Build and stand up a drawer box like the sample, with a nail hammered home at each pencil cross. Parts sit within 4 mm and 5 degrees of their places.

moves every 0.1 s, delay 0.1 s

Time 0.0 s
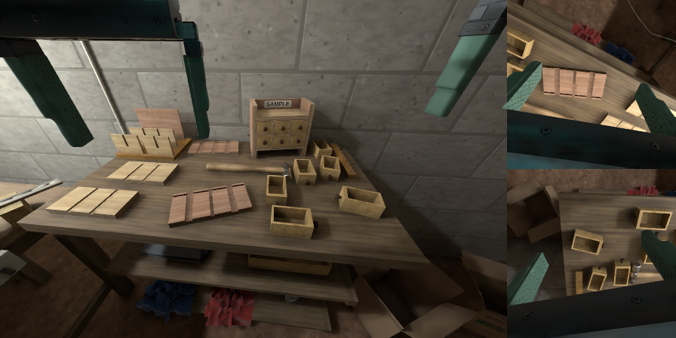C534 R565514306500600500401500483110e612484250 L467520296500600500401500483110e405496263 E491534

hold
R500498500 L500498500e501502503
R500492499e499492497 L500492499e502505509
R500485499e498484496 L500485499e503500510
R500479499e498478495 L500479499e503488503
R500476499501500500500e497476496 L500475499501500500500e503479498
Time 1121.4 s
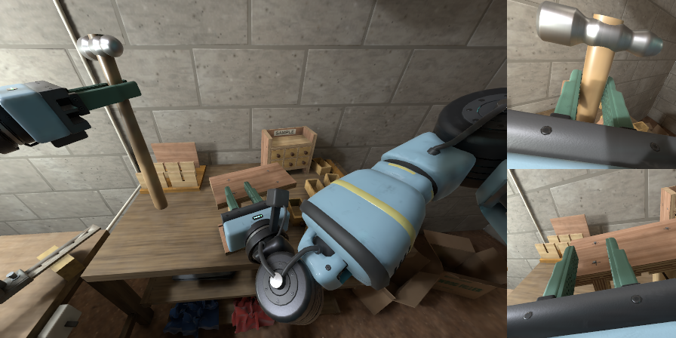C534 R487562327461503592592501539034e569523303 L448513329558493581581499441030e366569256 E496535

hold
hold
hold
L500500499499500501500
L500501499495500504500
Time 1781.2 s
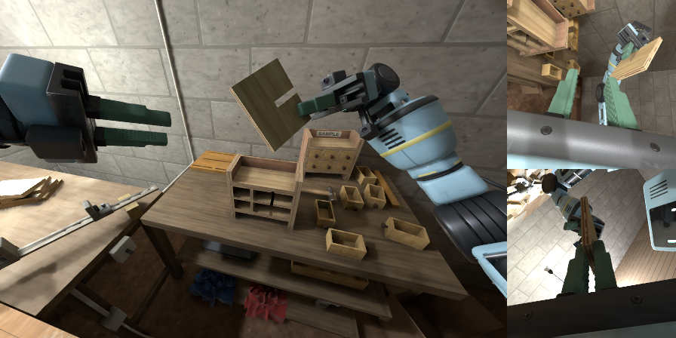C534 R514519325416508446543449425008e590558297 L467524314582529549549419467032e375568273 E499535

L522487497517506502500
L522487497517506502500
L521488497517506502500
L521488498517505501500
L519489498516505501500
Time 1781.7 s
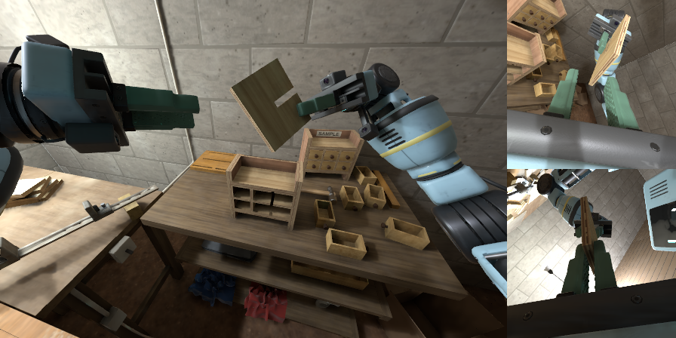C534 R514519325416508446543449425008e590558297 L479517313586517547546436438032e383567280 E499535

L516491498513504501500
L513492498511503501500
L510494499508503501500
L506497499504502500500
hold
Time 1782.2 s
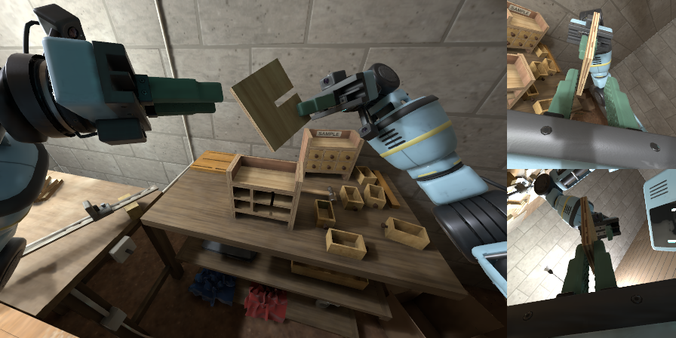C534 R514519325416508446543449425008e590558297 L485513312589510544543449425032e387567284 E499535

hold
hold
hold
L507498505
L515497510500501500500
L521498512
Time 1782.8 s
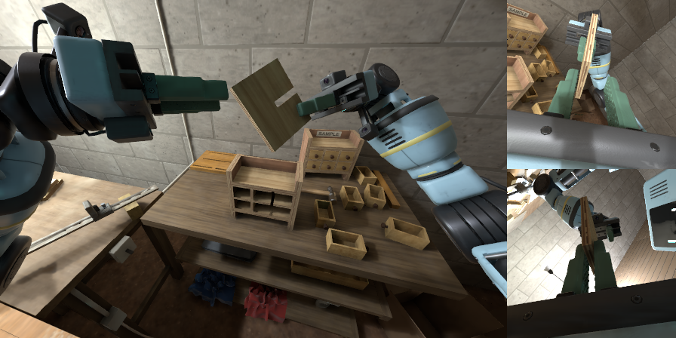C534 R514519325416508446543449425008e591558298 L488513314589510544543449425032e390566286 E499535

L522500512
L518501509
L513502506
L507501503
hold
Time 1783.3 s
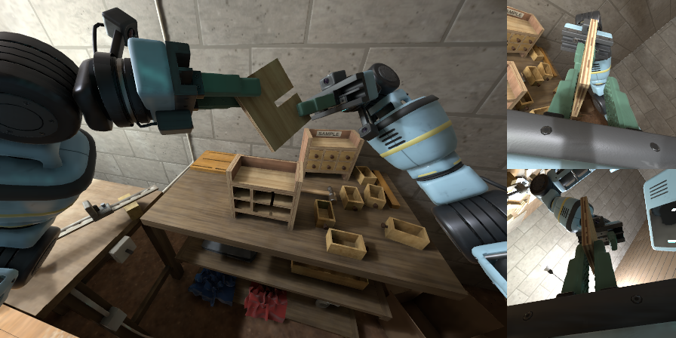C534 R514519325416508446543449425008e590558297 L497513319589510544542449425032e397566290 E499535

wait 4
L499499500
hold
hold
hold
L500500500500500500468
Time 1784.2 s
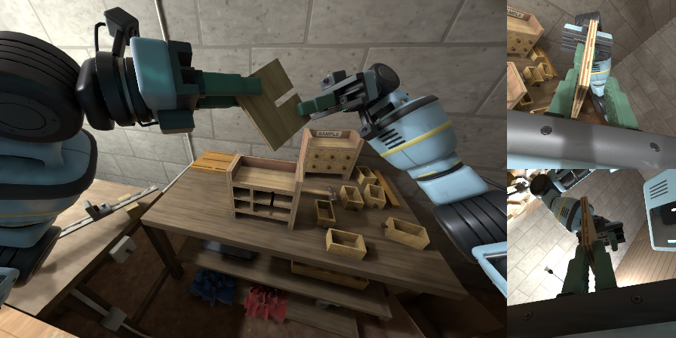C534 R514519325416508446543449425008e590558297 L496513319589510544542449425032e397565290 E499535

hold
hold
hold
hold
hold
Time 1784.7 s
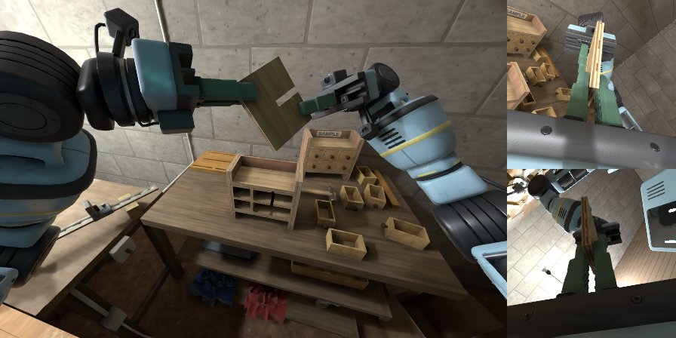C534 R514519324417508445544450426008e590558298 L496514319589511545544450426009e397565290 E499535

L502499497500502499500
hold
hold
R500500500500500500500
hold
hold
hold
R500500500500500500500 L501499498
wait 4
R500500501500500500524
hold
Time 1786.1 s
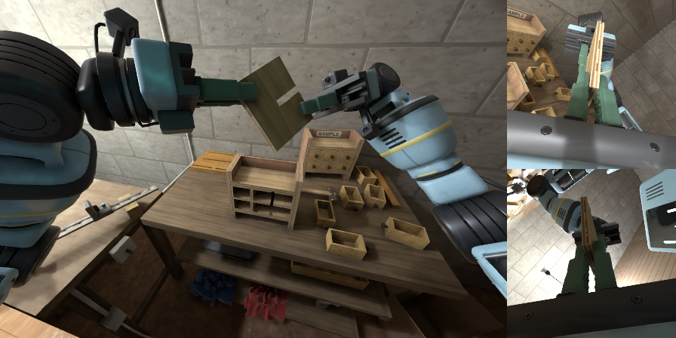C534 R515519324417508445544450426010e590558298 L496513319589511545543449425009e397565290 E499535

hold
hold
hold
hold
R508501507500501500500
R517501514500502499500
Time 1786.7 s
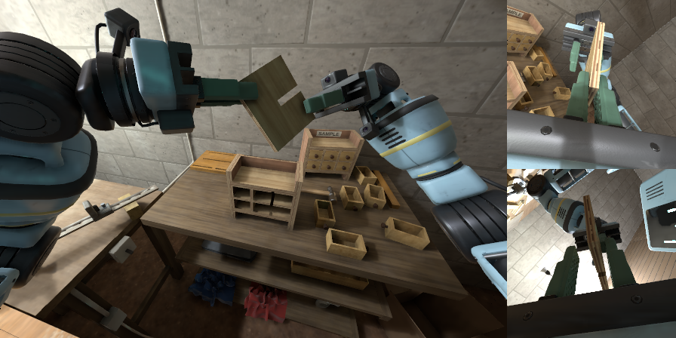C534 R516519325417508445544450426032e590558298 L496513319590510543542449425009e397566290 E499535

R528501519
R536504520501502499500
R540516515504507496500
R541528508507512494500e537508481 L500501500
R542533502508513492500e543511474 L501510499500497503500
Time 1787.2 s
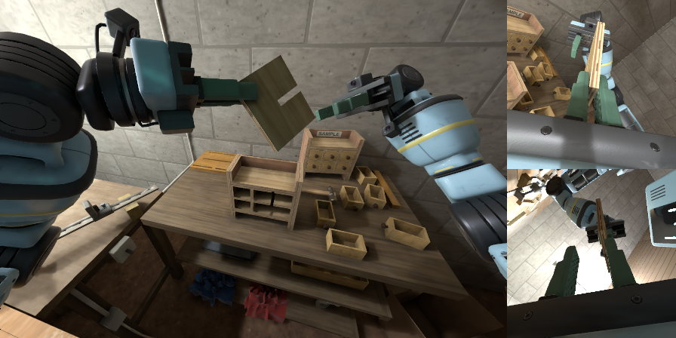C534 R534525333412515456533452419032e599557293 L496513319590510543542449425009e397566290 E499535

R541534500508513491500e542511470 L502522499500494506500
R539533499508514490500 L502535499500491508500
R537531498508513489500 L502545500500489510500
R536528497508512489500 L502551499500488512500
R535525496508512488500 L503554499500487513500
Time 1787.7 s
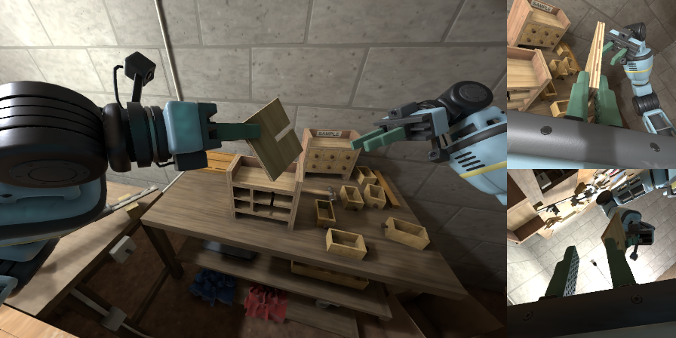C534 R555542333409536482503462407032e619561277 L497533318578524558562458434009e395569288 E499535

R535523495507512487500 L503556500500486514500e512514501
R533521493507511487500 L504554500500486514500
R533519493507510486500 L505555500500487513500
R532518493507510486500 L505555500500487513500
R530515492507509486500 L504555500500486513500
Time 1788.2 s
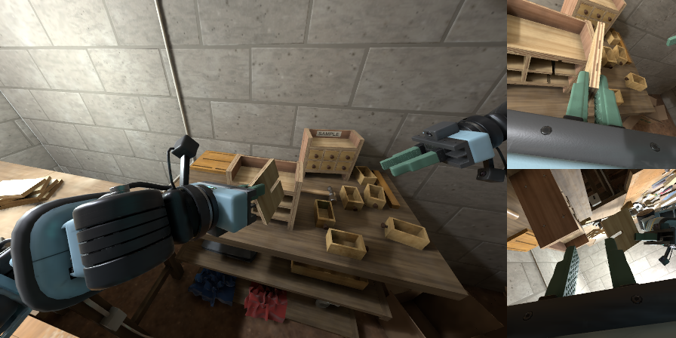C534 R573554330419559507476478406032e633559260 L499563318553540574585477452009e403577289 E499535

R529512491507508485500 L505553501500486513500
R527510491506507486500 L505552501500487513500
R523508493505507488500 L505550502500488512500
R518507494504505490500 L505543504500490510500
R514505495504504492500 L505532507499493507500
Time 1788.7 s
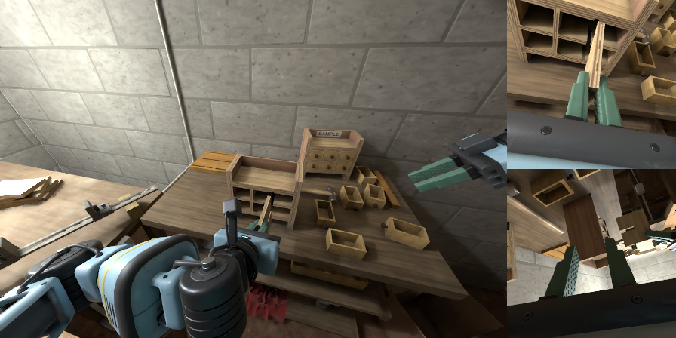C534 R586559326437574524460496408032e639554246 L502590319525549584596498473009e417586289 E499535

R508502497502502495500 L505518512499496504500
L504507514
L503501510
hold
R500500500 L500499500
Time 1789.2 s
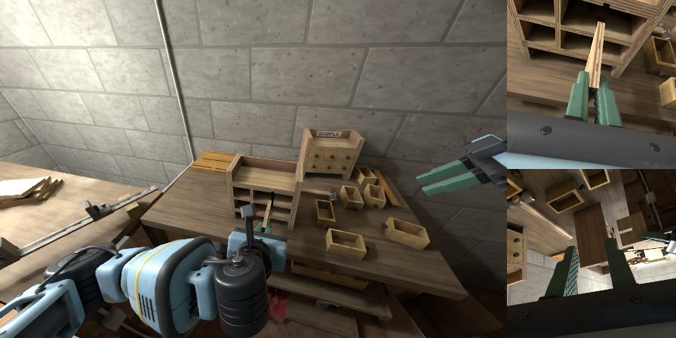C534 R588560325441576527458499409032e640553244 L503595324520550584597501477009e419586290 E499535

hold
L500500500501500500506
L501499503502500500500
L502499506503500499500
L503499508505500499500
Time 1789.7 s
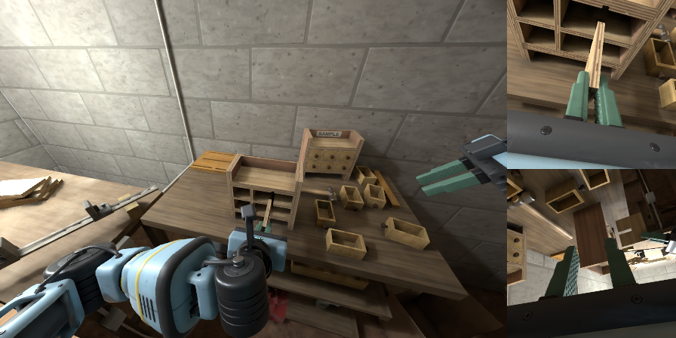C534 R588560325441576527458499409032e640553244 L504595325520548585597501476009e419586290 E499535

L503499509505500499500
L504499509504500499500
L503500507
L501500504
L500499501
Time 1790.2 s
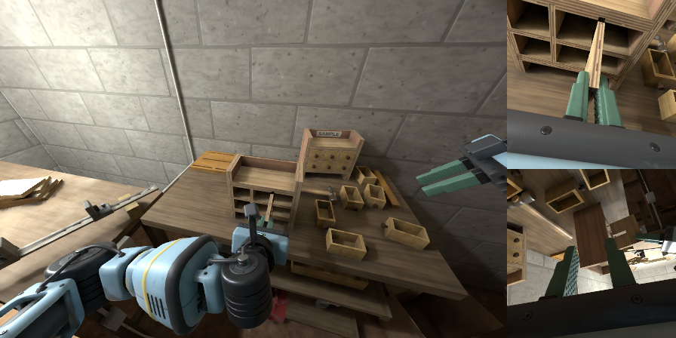C534 R588560325441576527458499409032e640553244 L505595329521543588597501477009e419586290 E499535

hold
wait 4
L500501500500501500500
L501501501
L501500502
hold
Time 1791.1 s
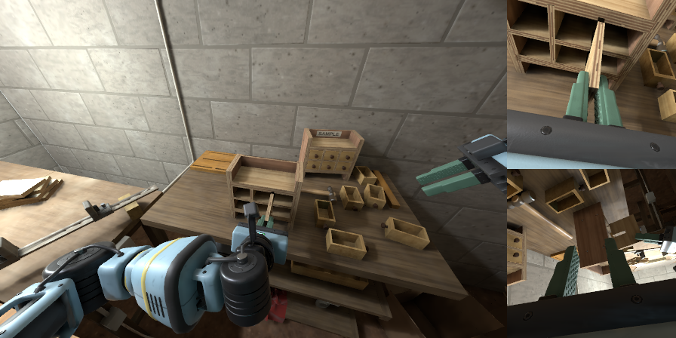C534 R588560325441576527458499409032e640553244 L505595329521543588597501476009e419586290 E499535

L500500502
L500500502
L500500502
L501500502
L501501501
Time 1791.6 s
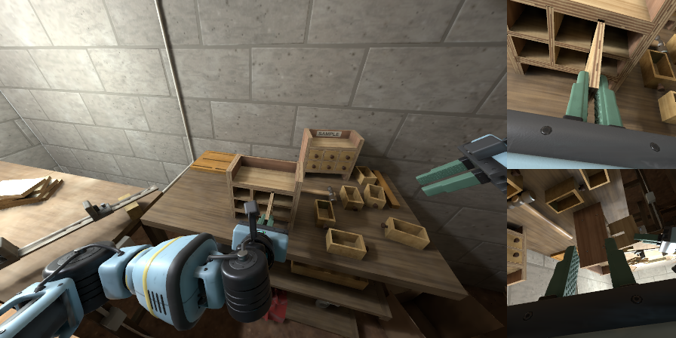C534 R588560325441576527458499409032e640553244 L506595330521543588597501476009e419586290 E499535

L501501501
hold
L500500502499500500500
L501499502498500500500
L501499503498500501500
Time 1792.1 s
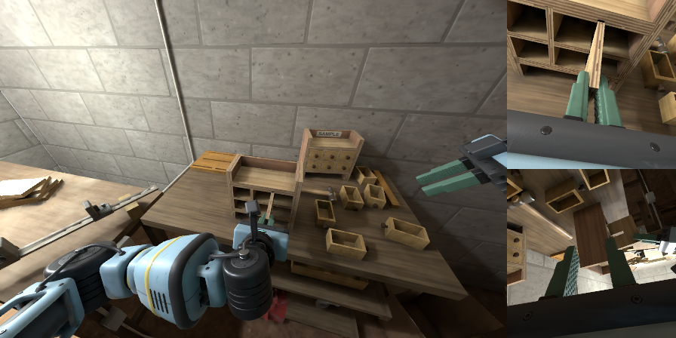C534 R588560325441576527458499409032e640553244 L506595331521544588597501476009e419586290 E499535

L501499502498500501500
L501498503497500500500
L501498504497500500500
L501498505498501500500
L501498505498501500500
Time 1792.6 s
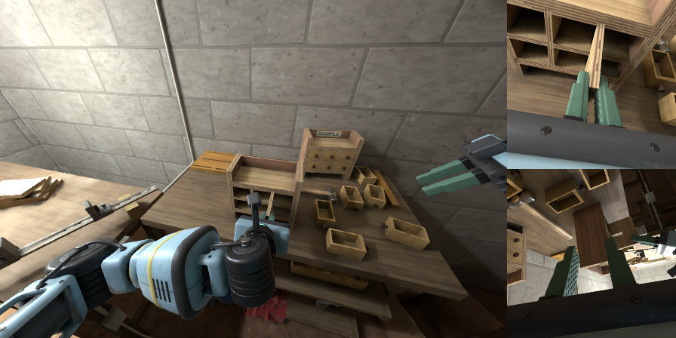C534 R588560325441576527458499409032e640553244 L506594333520548585597501476009e420584291 E499535

L501498504
L501499502
L501500501500500500500
hold
hold
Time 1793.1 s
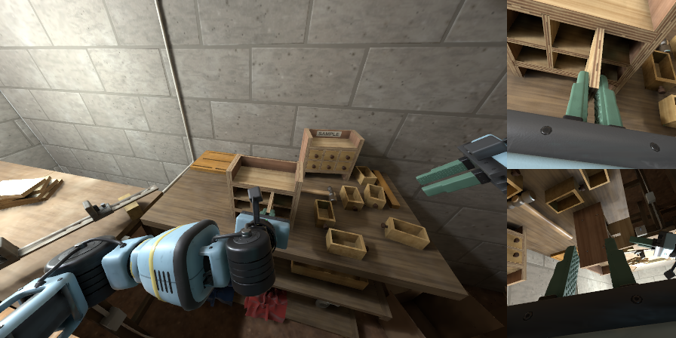C534 R588560325441576527458499409032e640553244 L507594334520549585597501476009e421583291 E499535

hold
hold
hold
L501500500
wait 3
L501500502
L502500504
L502500506
L502500506
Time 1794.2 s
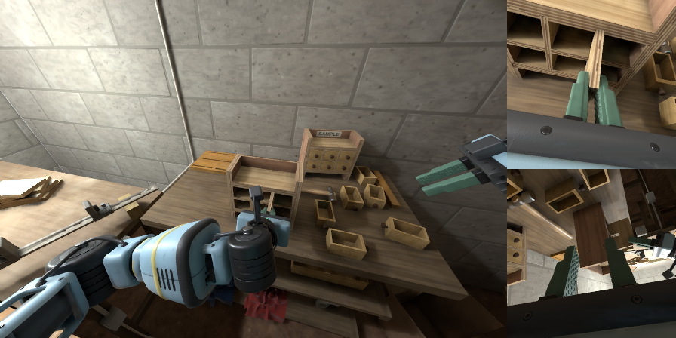C534 R588560325441576527458499409032e640553244 L507594336520549585597501476009e421583292 E499535

L502500505
L502500505
L502500505
L502500506
L502500506
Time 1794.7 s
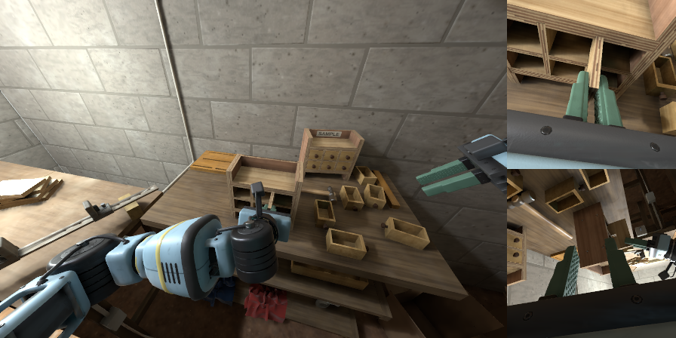C534 R588560325441576527458499409032e640553244 L508594339520549585597501476009e422583292 E499535

L502500505
hold
hold
L501500500500500500513
hold
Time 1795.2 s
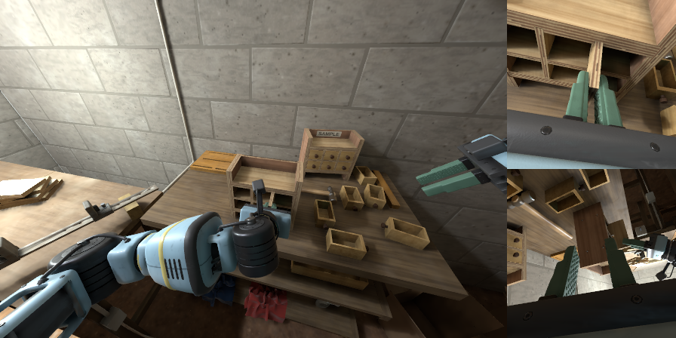C534 R588560325441576527458499409032e640553244 L508594340520549585597501476017e422582292 E499535

hold
hold
L499500500
L498500494
L496500485
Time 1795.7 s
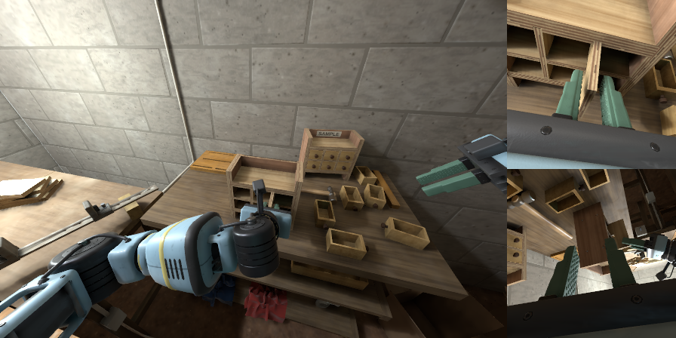C534 R588560325441576527458499409032e640553244 L508594339520549585597501476022e422582292 E499535

L495507482
L496517485
L498522491
L499521497
L499515500
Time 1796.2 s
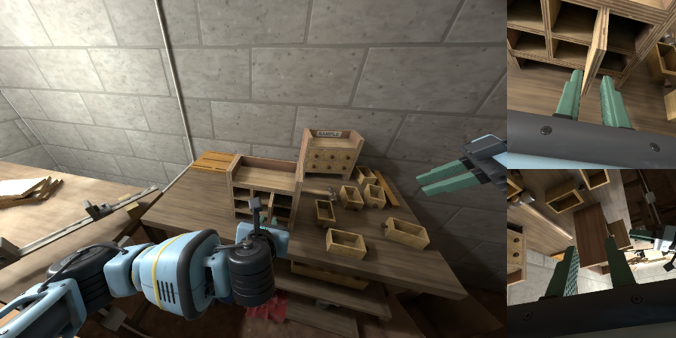C534 R588560325441576527458499409032e640553244 L506602332520549585597501476022e420587289 E499535

hold
hold
hold
L500500500500500500478
hold
hold
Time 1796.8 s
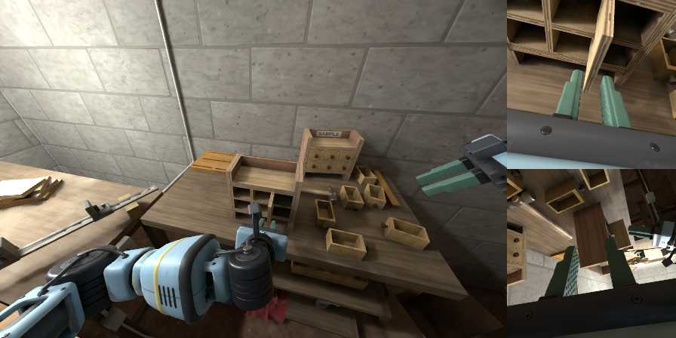C534 R588560325441576527458499409032e640553244 L506603332520549585597501476012e419588289 E499535

hold
hold
L501500502
L502500504
L502500505
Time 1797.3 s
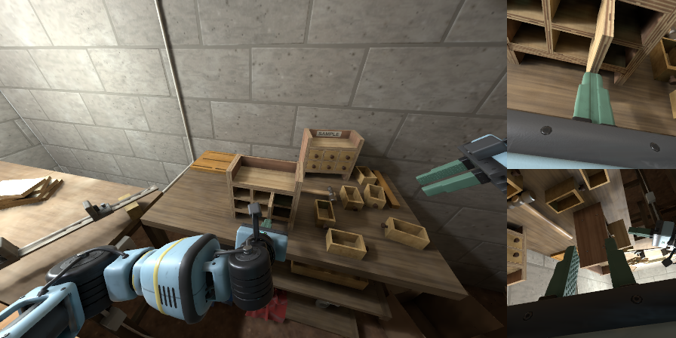C534 R588560325441576527458499409032e640553244 L507603333520549585597501476000e420588289 E499535

L501500505
L501500505
L501499505
L501499505
L501500505
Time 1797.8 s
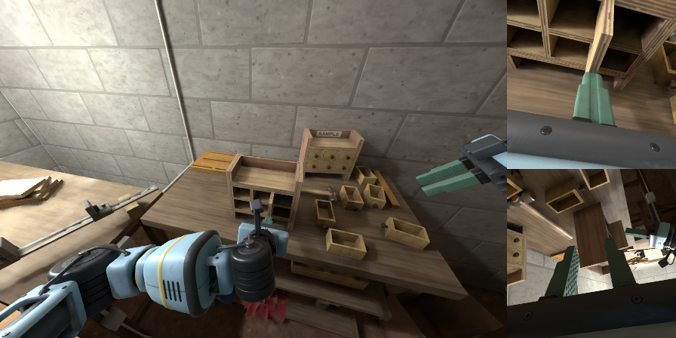C534 R588560325441576527458499409032e640553244 L507603336520549585597501476000e420587289 E499535

L501500505
L501500505
L502500504
L501500504
hold
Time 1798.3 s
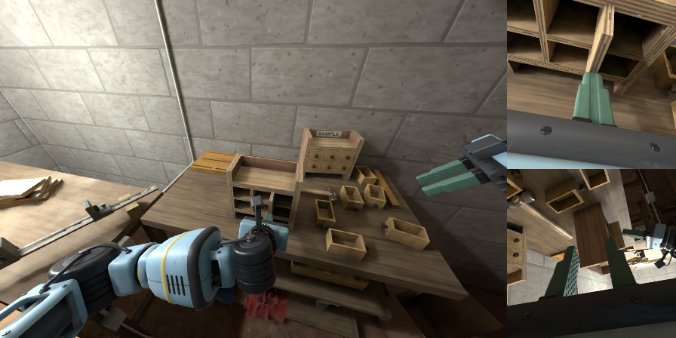C534 R588560325441576527458499409032e640553244 L508603338520549585597501476000e421587290 E499535

hold
hold
L501500501
L501500502
L501500504
L502500505
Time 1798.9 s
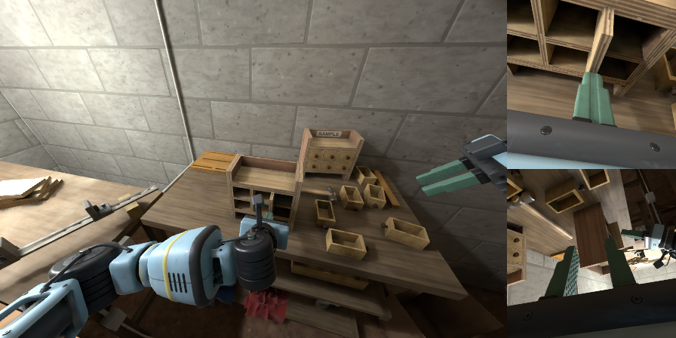C534 R588560325441576527458499409032e640553244 L508603339520549585597501476000e421586290 E499535

L502500505
L501500505
L501500505
L501500505
L501500505
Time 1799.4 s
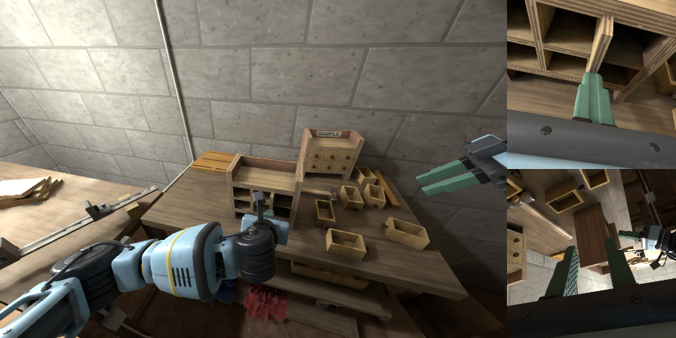C534 R588560325441576527458499409032e640553244 L509603342520549585597501476000e422586290 E499535

L501500505
L502500505
L502500505
L501500505
L501500505
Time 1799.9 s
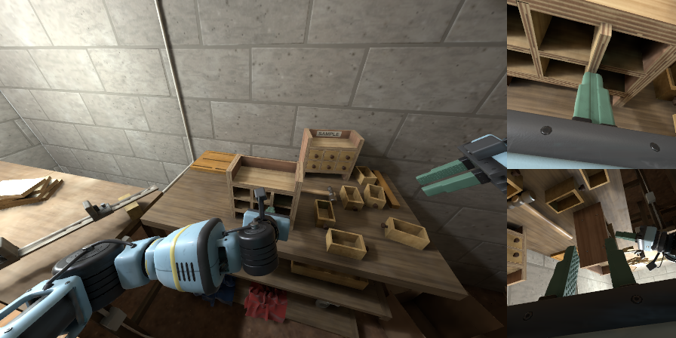C534 R588560325441576527458499409032e640553244 L510603345520549585597501476000e423585291 E499535

L501500505
L501500505
L501500505
hold
hold
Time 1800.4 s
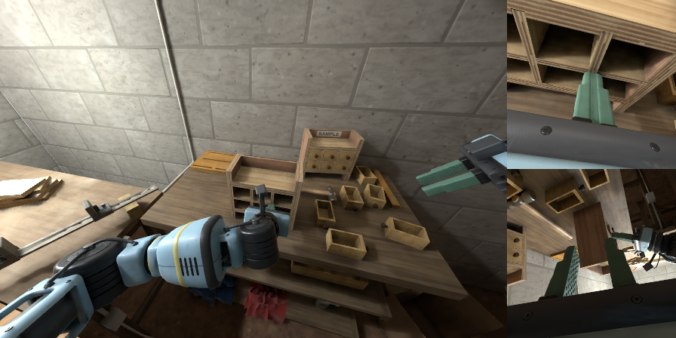C534 R588560325441576527458499409032e640553244 L510603347520549585597501476000e423585291 E499535

hold
L498500490
L494499480499500499500
L486498476497497497500
L479495478495494494500
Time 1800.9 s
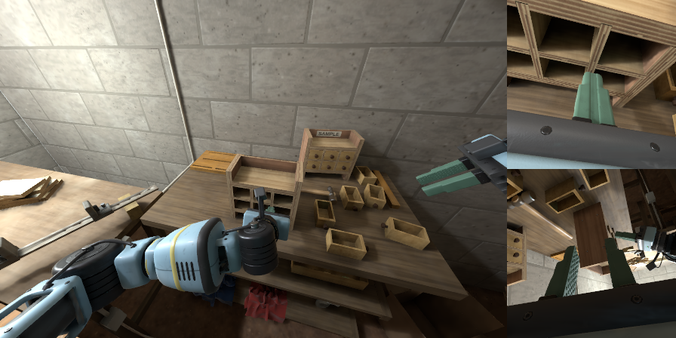C534 R588560325441576527458499409032e640553244 L508603342520550584597500477000e420586290 E499535

L475493485492492491500
L473491493491490489500
L473491496490490489500
L473491496490490489500
L473491496490490489500
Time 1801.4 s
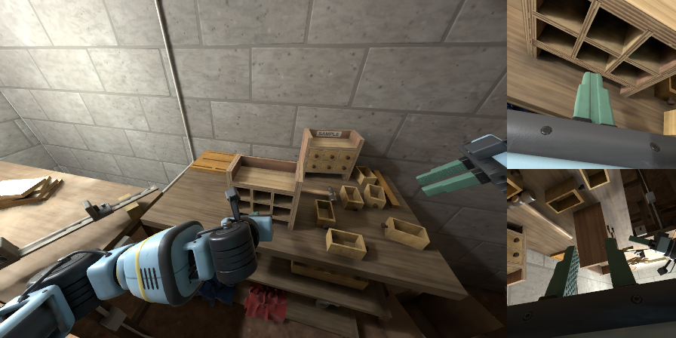C534 R588560325441576527458499409032e640553244 L495598336517559579598480494000e411589286 E499535

L474491496490489489500e487506492
L474490496490489489500
L474490496490490489500
L474490497491490489500
L474491497490490489500
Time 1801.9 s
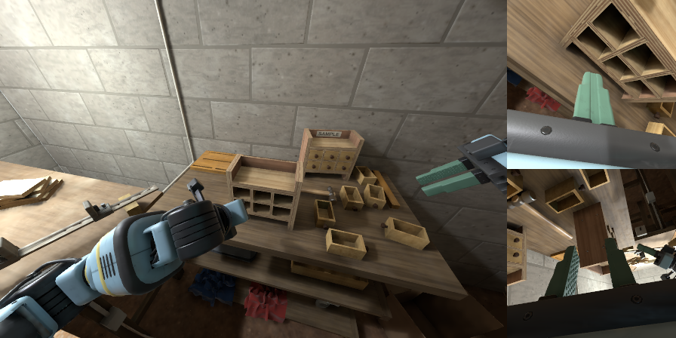C534 R588560325441576527458499409032e640553244 L480593333516570570590461518000e404591282 E499535

L474490496490490489500
L474491495490490489500
L474491496490489489500e483496494
R500501501500501500500 L474490496490489489500e478489495
R500504503500504500500 L474489496491490489500e475485494
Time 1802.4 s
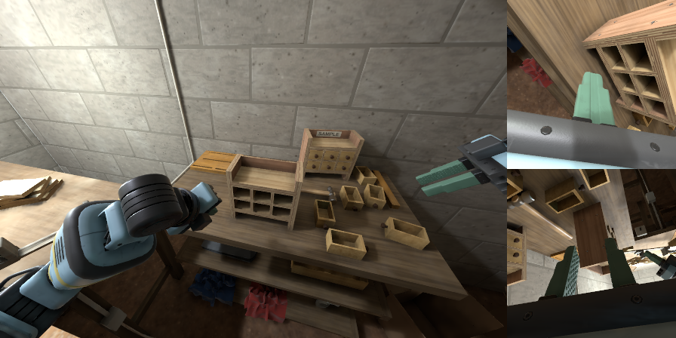C534 R588560325441576527458499409032e640553244 L466588331519578560574449543000e395589279 E499535

R500509506499507499500 L475489496491490489500e474485492
R500513510498511499500 L475489496490490489500e474484491
R500516513497514499500 L475489496490490488500e475484489
R501519514497516498500 L475490496490490488500e478490488
R500520515497517498500e499501503 L475490496490490489500
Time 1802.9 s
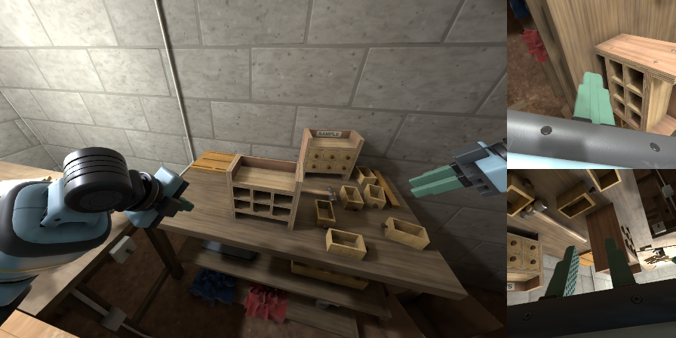C534 R589566330448578534442497419032e640554244 L452582328526583550552444565000e382581273 E499535

R500520515496518498500e499502503 L475490496490490489500
R501519516497518498500 L475489496490490489500
R501521515497518498500 L475490496490490489500e480489485
R501521515496518498500 L475489496490490489500e478486484
R501520514497518498500 L475488496490490489500e482490484
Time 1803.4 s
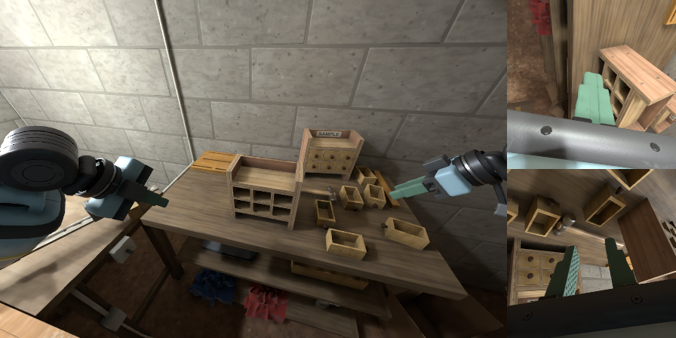C534 R589577338464582544418495443032e638556248 L439576326535585540526450583000e372576265 E499535

R500520514497517498500 L475489496490490489500
R501520514497517498500 L475489496490490488500
R501521515496518498500 L475489496490490488500
R501521514496518498500 L476489497491490489500
R501521514497518498500 L476489497490490489500
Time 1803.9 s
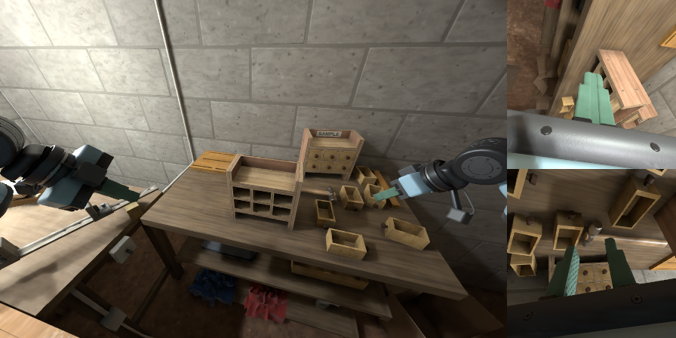C534 R589588346483586547404495473032e634562256 L425570324546582533499464593000e366574257 E499535

R501520513497518498500 L475488497490490489500
R501520513497517498500 L475488496490490489500
R501519513497517498500 L476489496490490489500
R501520512497517498500e487507518 L476489497491490489500
R501522513497514499500e488506516 L478489497492491490500
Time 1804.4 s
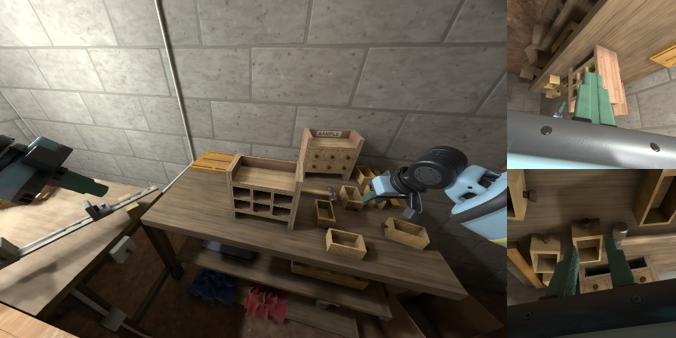C534 R590599353501590545400498506032e628567265 L412563322557577528475484595000e361571251 E499535

R502523512498510499500 L480490497492492491500
R502521510499505499500 L484492498493494493500
R501517508 L488494499495495495500
R501511505 L493497499497497497500
hold
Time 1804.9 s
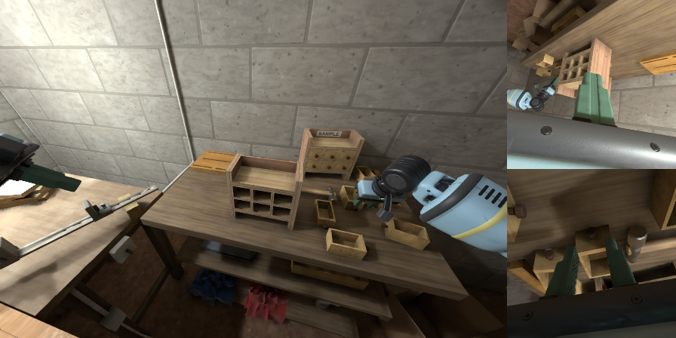C534 R590610359507591541402500519032e624570269 L403559321564572527462500592000e359569248 E499535

L500500500
hold
R500501500
R501508503
R502516505
R502521507
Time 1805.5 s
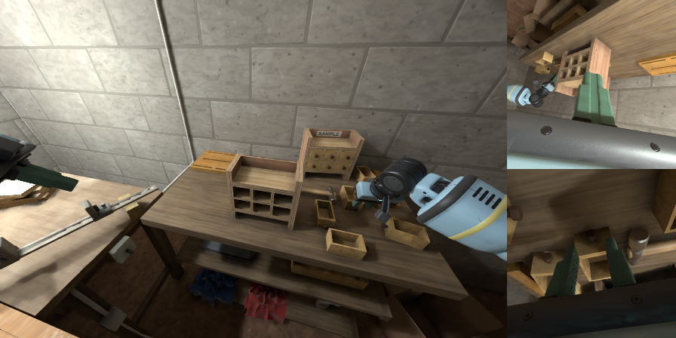C534 R591612360507591542402500518032e623572270 L403559321564572527461500592000e360569248 E499535

R502521509501501500500
R501517508
R501512506
R501506503
hold
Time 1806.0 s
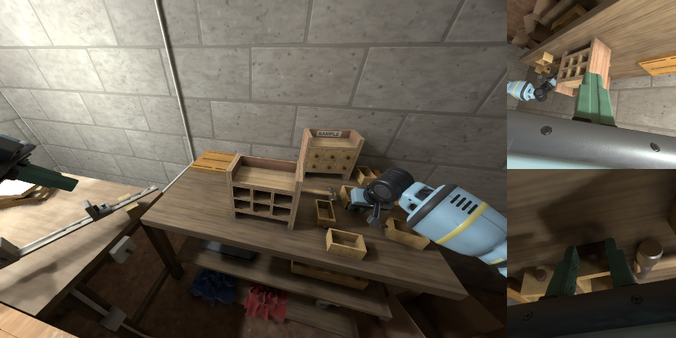C534 R592621364508590542402499519032e621575271 L403559321564572527462500592000e360569248 E499535

hold
R500500500
R500500500500500500468
hold
hold
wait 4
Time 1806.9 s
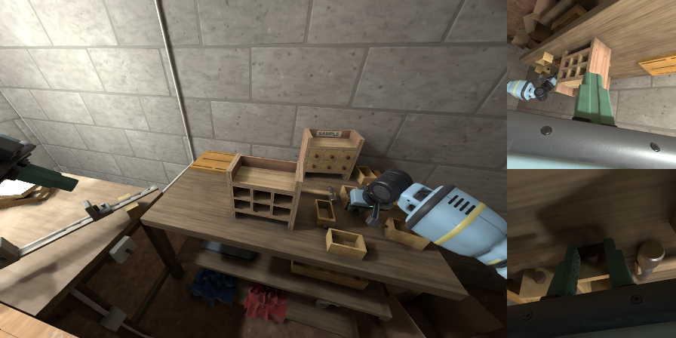C534 R592621364508590542402499519016e621575271 L403559321564572527462500592000e360569248 E499535

hold
hold
hold
R500491500
R500481500
R499468498
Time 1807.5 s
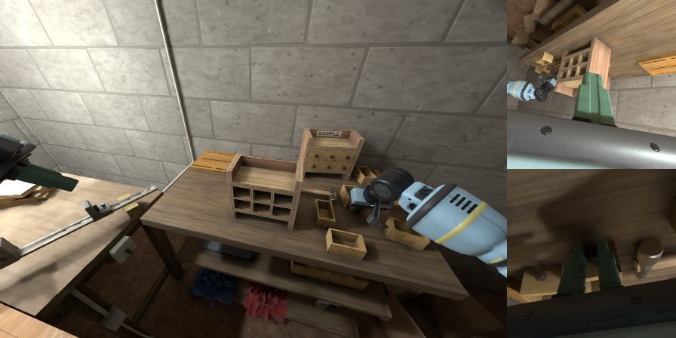C534 R592618364508590542402499519014e621574271 L403559321564572527462500592000e360569248 E499535

R497462492
R493470475
R489484459e519490479
R485493450e520491475
R482495450499501500500e517493477
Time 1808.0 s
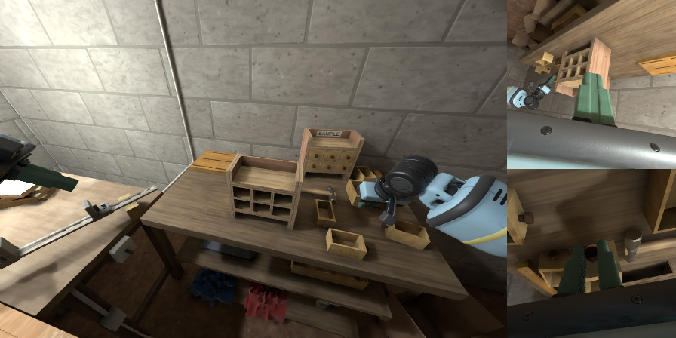C534 R587605348508590543402500519014e628568264 L403559321564572527462500592000e359569248 E499535

R475496453
R468497457
R461497463
R457497468
R454497470
